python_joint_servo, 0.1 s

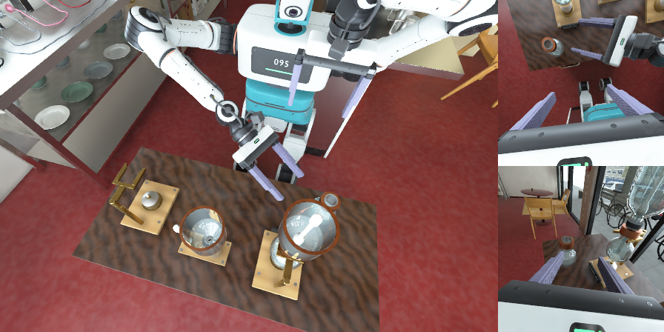R joints 120 23 -122 108 42 -6 -106, 508 119 164, 37 81 -45, 91 -42 -1, 85. L joints 153 30 -112 94 143 -100 59, 348 135 318, 0 0 -100, 0 -100 0, 128. Torso joints 280. Base. Camera 806 80 721, -50 -13 -86, -29 96 2
right.servo_j([2.091, 0.399, -2.132, 1.877, 0.730, -0.103, -1.847])
right.gripper.move(0.085)
left.servo_j([2.664, 0.517, -1.956, 1.645, 2.497, -1.747, 1.024])
left.gripper.move(0.128)
torso.move(0.280)
base.move(0.000, 0.000, 0.000)

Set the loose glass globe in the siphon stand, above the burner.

right.servo_j([2.108, 0.261, -2.162, 1.758, 0.732, 0.047, -1.832])
